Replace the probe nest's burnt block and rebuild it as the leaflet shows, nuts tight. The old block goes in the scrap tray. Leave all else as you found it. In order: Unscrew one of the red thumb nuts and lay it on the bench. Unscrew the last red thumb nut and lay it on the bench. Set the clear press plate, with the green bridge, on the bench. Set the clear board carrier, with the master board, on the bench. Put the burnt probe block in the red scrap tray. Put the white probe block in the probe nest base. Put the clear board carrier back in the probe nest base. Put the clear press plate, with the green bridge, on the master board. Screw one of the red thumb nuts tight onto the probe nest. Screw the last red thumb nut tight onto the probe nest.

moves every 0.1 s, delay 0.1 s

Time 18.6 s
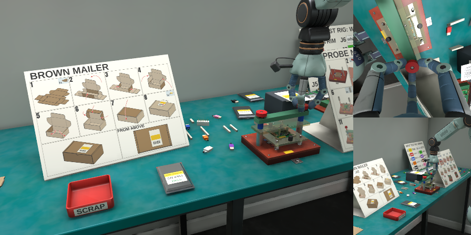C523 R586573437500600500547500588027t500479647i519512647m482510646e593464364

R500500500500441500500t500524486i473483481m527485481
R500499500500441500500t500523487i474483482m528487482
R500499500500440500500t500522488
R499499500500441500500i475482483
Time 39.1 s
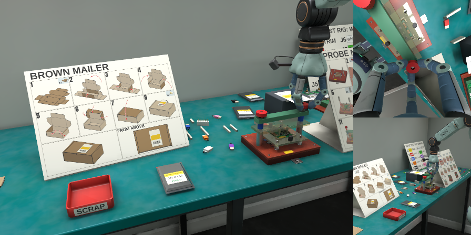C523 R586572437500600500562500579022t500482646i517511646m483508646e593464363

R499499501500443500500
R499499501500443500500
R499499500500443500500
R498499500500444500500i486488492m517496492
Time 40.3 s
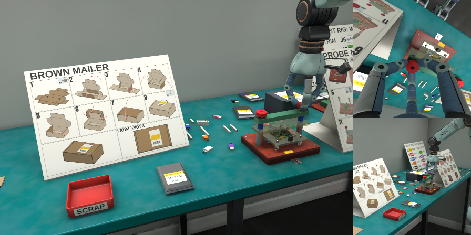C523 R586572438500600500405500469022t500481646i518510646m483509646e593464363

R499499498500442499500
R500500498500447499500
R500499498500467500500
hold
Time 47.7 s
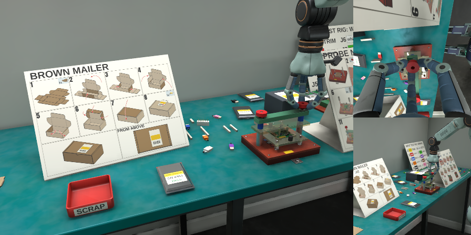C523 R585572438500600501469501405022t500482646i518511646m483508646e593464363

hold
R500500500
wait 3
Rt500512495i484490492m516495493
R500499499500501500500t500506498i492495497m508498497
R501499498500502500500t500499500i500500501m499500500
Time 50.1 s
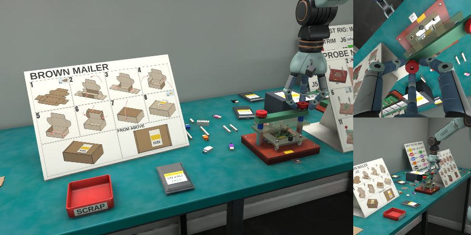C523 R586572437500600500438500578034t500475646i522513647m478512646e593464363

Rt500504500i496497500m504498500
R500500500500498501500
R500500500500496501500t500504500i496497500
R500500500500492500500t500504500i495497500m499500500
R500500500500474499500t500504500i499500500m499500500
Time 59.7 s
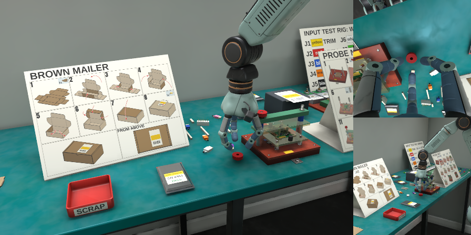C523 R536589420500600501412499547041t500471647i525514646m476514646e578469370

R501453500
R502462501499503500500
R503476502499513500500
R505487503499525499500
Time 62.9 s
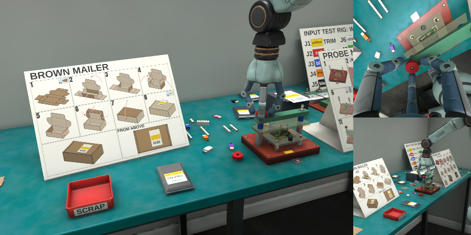C523 R553573427500600500567500426037t500474647i524514646m477513647e588465362

R500500500500498500500t500506499i496498500m505497499
R500500500500497500500t500505500i496498500m505497500
R500500500500492500500t500504500i496498500
R500500500500472500500t500499500i496498500m499500500
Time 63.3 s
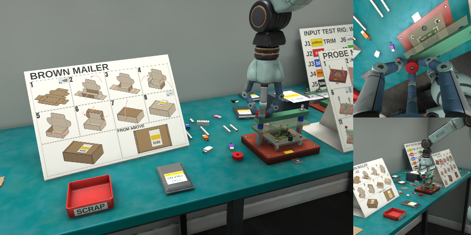C523 R553573428500600500571500429026t500480647i519511647m482511647e588464362

R500500500500452500500t500505498i495497498m506497497
R500500500500443500500t500515493i485490491m518491490
R500500500500441500500t500523488i477485484m528486483
R500499500500441500500t500524487i475483482m530486480
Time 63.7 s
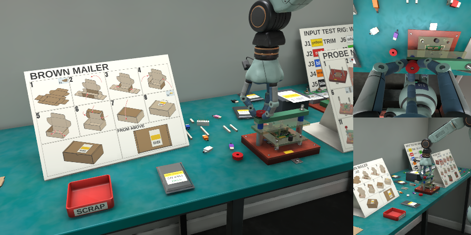C523 R553573427500600500600500492023t500481646i516511646m482508646e588465363

R500499500501442500500m529487481
R500499501501441500500t500522488
R500499501500441500500i475482482
R500499501500441500500m529488481
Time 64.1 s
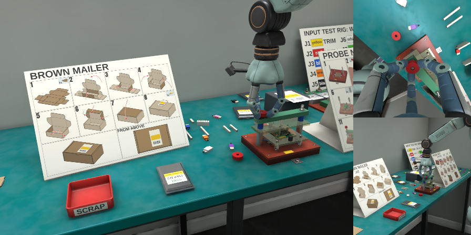C523 R553573427500600500570500572021t500482646i516511646m483508646e588465362

R500499501500440500500
R500499501500441500500
R499499501500441500500
R499499501500441500500
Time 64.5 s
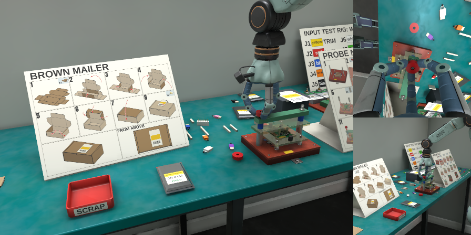C523 R553573427500600500488500599021t500482646i516511646m483508646e588465363

R499499501500441501500
R499499501500441501500i476481482m530489481
R499499500501441500500
R499499500501442500500
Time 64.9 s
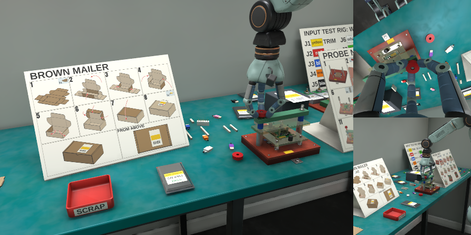C523 R553573428500600500416500554021t500482646i517510646m484508646e588465363

R499499500500441500500
R499499499500441500500
R499499499500441500500
R499499499500441500500
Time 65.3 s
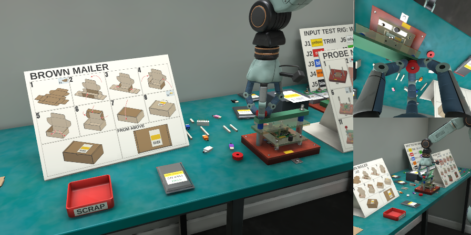C523 R553573428500600500405500469021t500482646i517510646m484509646e588465363

R499499499500441500500
R500499498500441500500
R500499498500440500500
R500499499500440500500
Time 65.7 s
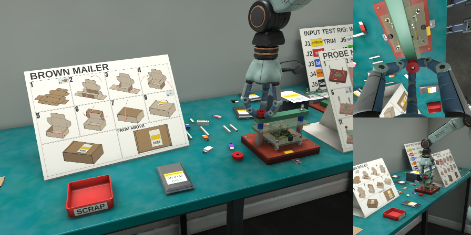C523 R553573428500600500464500407021t500482646i518510646m484509646e588465363

R501499499500445500500
R501499499500465500500
hold
R501499499500498500500
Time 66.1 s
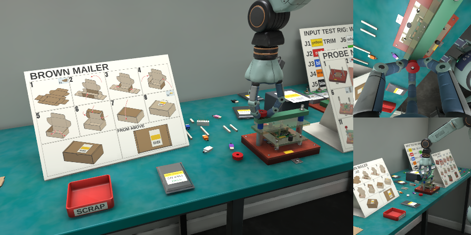C523 R553573428500600500527500404021t500482646i518510646m484509646e588465363

hold
hold
R501499500500502500500t500517491i479487487m522491487
R501499499500503500500t500506498i492495497m508497497
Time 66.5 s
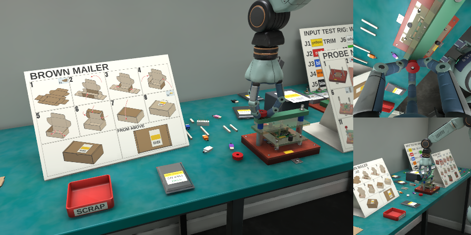C523 R553573428500600500527500404021t500482646i518509646m485509646e588465363

R501499499500504500500t500499500i501500500m499500500
R501499499500508500500t500497500i502501500m497501500
R501499500500528500500t500496499i503502499m497502499
R501500500500548500500
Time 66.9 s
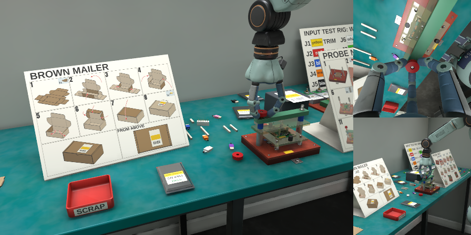C523 R553573427500600500516500401027t500478647i520510646m482510646e588464362

R501500500500558500500i501501500m498501500
R500500500499559500500m498501501
R500500500499559500500t500499501
R500500500500559500500i500501501
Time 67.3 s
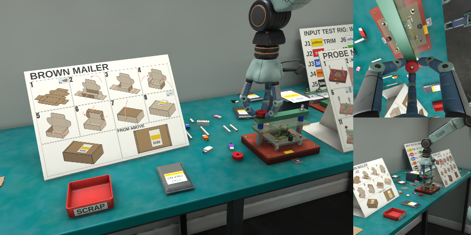C523 R553573427500600500436500423032t500476646i522511646m480512646e588464362

R500500500500559500500m499501500
R500500500500559500500t500499500m499501500
R500500500500559500500m499501500
R500500500500559500500
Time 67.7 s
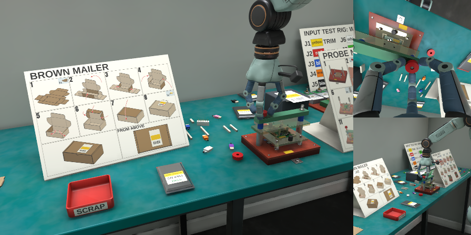C523 R553573427500600500400500501034t500475647i522512647m479512646e588464362

R500500500500559500500m499500500
R500500500499559500500
R500500500499559500500
R500500500500560500500
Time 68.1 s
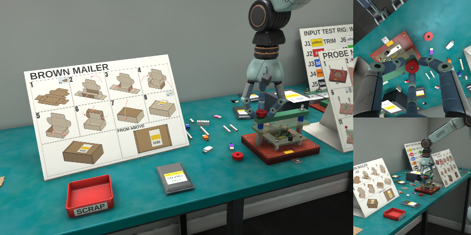C523 R553572427500600500437500578035t500475647i522512647m478513646e588464362

R500500500500560500500
R500500500500559500500
R500500500500559500500
R500500500500558500500
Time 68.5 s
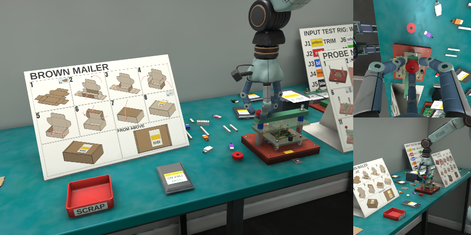C523 R553573427500600500522500598035t500475647i522512647m478513646e588465362

R500500500500559500500
R500500500500559500500
R500500500500559500500
R500500500500560500500
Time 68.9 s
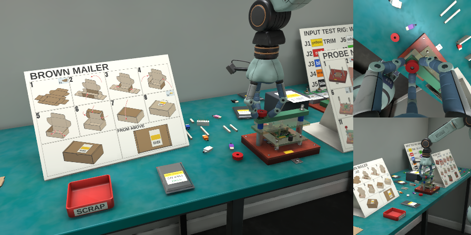C523 R553573427500600500589500545035t500475647i522513647m478513646e588465362

R500500500500560500500
R500500500500559500500
R500500500500559500500
R500500500500555500500
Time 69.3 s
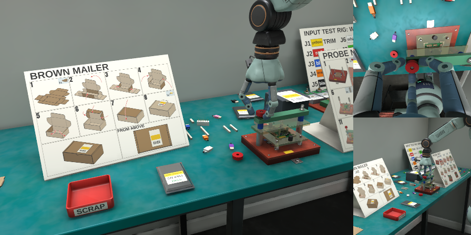C523 R553573428500600500591500459035t500475647i522512647m478513646e588464362

R500500500500535500500
R500500500500512500500
hold
hold
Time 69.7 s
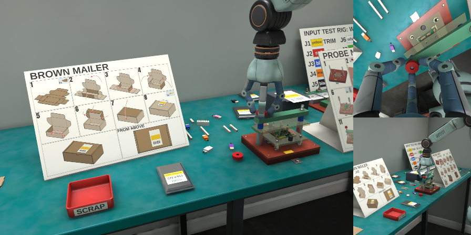C523 R553573428499600500566501425035t500475647i522512647m478513646e588464362

R499500499500499499500t500505500i495497500m504498500
R499500499500498499500
R500500500500496500500t500505500i495497500m504498500
R500500501500492500500i499500499m504498500
R500500500500473500500t500499500m504498500
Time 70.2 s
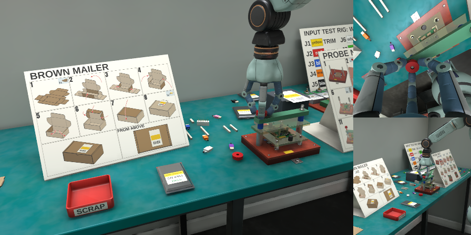C523 R553572427500600500569500427027t500479647i519511647m481511646e588464362

R500500500500452500500t500501500i497498499m501500500
R500500500500443500500t500507498i491494497m506497497
R500500500500441500500t500512495i485491493m513494493
R500500500500441500500t500513494i482489491m517491491
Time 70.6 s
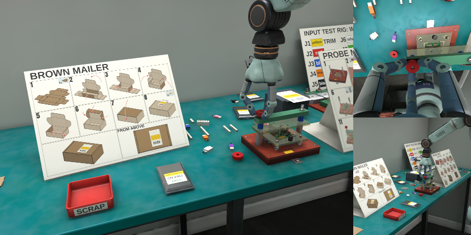C523 R553572427500600500598500479025t500480647i518511647m482509647e588464362

R500500500500441500500i483489490m517492491
R500500500500441500500
R500500500500441500500i484488491
R500500501500441500500m517494492
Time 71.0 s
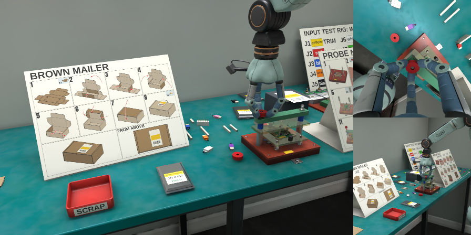C523 R553573427500600500578500563023t500482646i516511646m482508646e588464362

R500499501500440500500
R499499500500441500500
R499500500500441500500
R499500500500441500500
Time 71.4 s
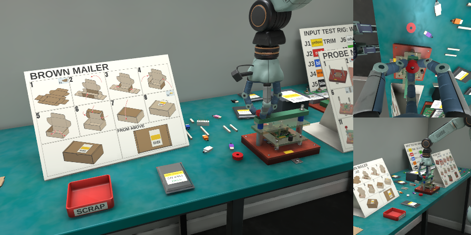C523 R553573427500600500501500600023t500482646i516511646m482508646e588464362

R499500500500440500500m518495492
R499499500500440500500
R499499500500441500500
R499500500500441500500
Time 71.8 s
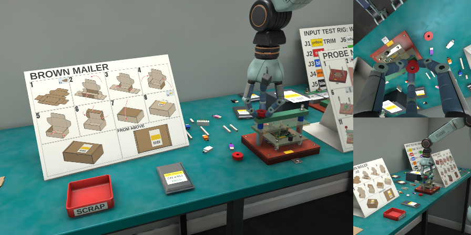C523 R553572427500600500422500563023t500482646i516511646m482508646e588464362

R499500500500441500500
R499500499500441500500
R499500499500440500500
R499500499500441500500
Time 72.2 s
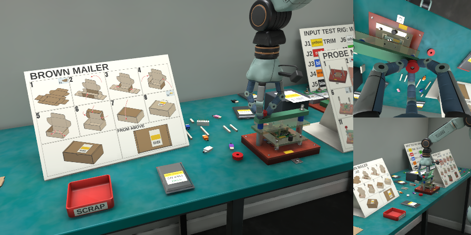C523 R553572428500600500402500480023t500481646i517511646m482508646e588464362

R499500499500441500500
R499499499500440500500
R500499499501440500500m518496492
R500500499501441500500
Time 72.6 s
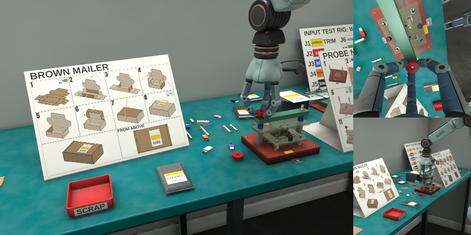C523 R553572428500600499454499411023t500481646i517511647m483508646e588465363

R500500499500444500500
R500500499500465500500
R500500499500488500500
Rt500510496i485490492m514497494
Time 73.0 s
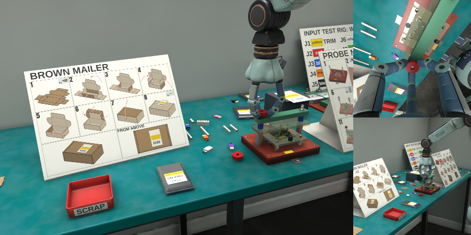C523 R553572428500600500525500403022t500481646i517510647m483509646e588464362

Rt500509496i487492493m513498494
Rt500507497i489493495m510498496
R501500500500501500500t500503499i496498499m504499499
R501500500500502500500t500499500i501500500m499500500
R501500500500503500500t500497500i503502500m498501500
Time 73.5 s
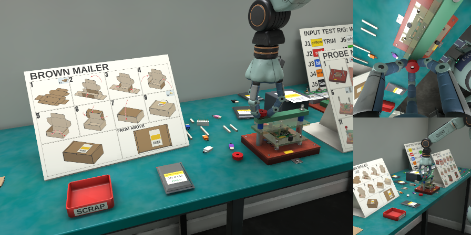C523 R553572428500600500527500404024t500481646i518510647m483509646e588464362

R500500500500508500500t500496500i504502500m496502500
R500500500500528500500
R500500500500548500500m498502500
R500500500500557500500t500499500
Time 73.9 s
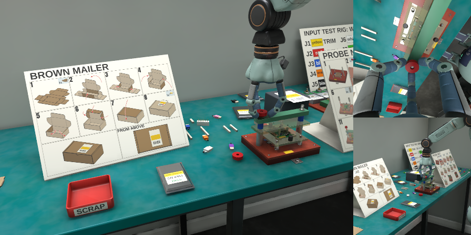C523 R553572427500600500507500400032t500477647i522512647m479510647e588464362

R500500500500559500500t500499500m500502500
R500500500500559500500t500499500
R500500500500559500500t500499500
R500500500500560500500
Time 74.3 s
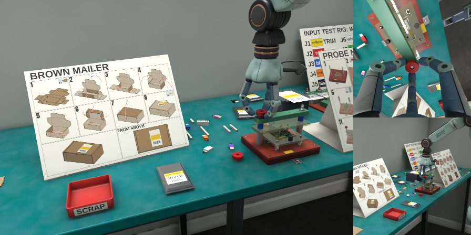C523 R553572427500600500428500430034t500475647i522513647m479512647e588464362

R500500500500560500500
R500500500499559500500
R500500500499559501500m499500500
R500500500500559500500
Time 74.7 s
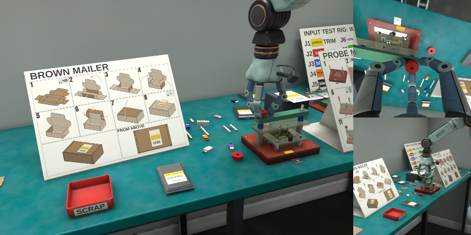C523 R553572427500600500401500512034t500475647i522513647m479513647e588464362

R500500500500559500500
R500500500500559500500
R500500500500558500500
R500500500500558500500
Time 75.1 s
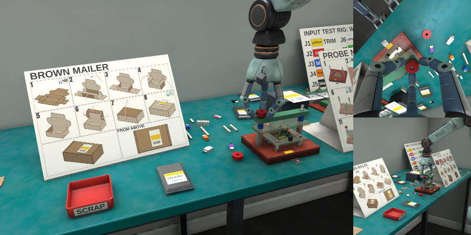C523 R553572427500600500447500585035t500475647i522513647m478513647e588464362

R500500500500559500500
R500500500500560500500
R500500500500559500500
R500500500500559500500
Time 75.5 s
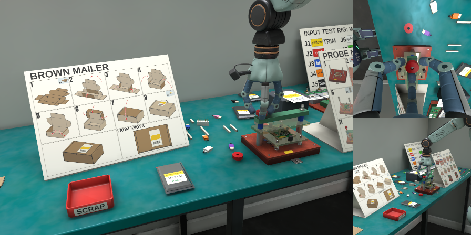C523 R553572427500600500532500595035t500475647i522513647m478513647e588464362

R500500500500559500500
R500500500500559500500
R500500500500559500500
R500500500500558500500
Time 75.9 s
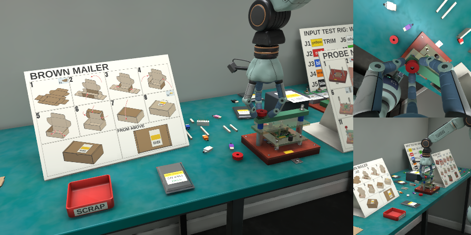C523 R553572427500600500594500534035t500475647i522513647m478513647e588464362

R500500500500558500500
R500500500500559500500
R500500500500556500500
R500500500500535500500
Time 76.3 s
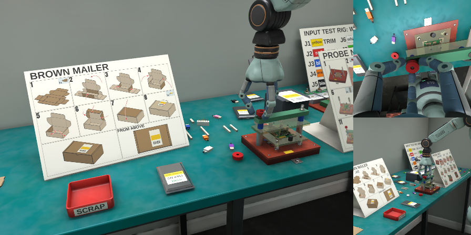C523 R553572427500600500586500449035t500475647i522513647m478513647e588464362

R500500500500512500500
hold
hold
R500500500500499500500t500505500i494497500m505497500
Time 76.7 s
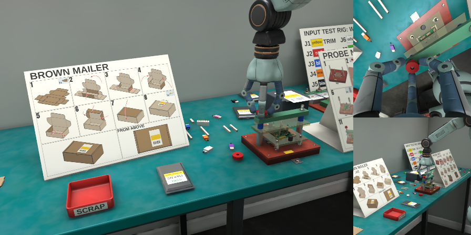C523 R553572428500600500566500425035t500475647i522513647m478513647e588464362

R500500500500498500500
R500500500500497500500t500505500i494497499
R500500500500492500500t500501500i498499499m505497500
R500500499500472500500t500502499i497498498m502499499
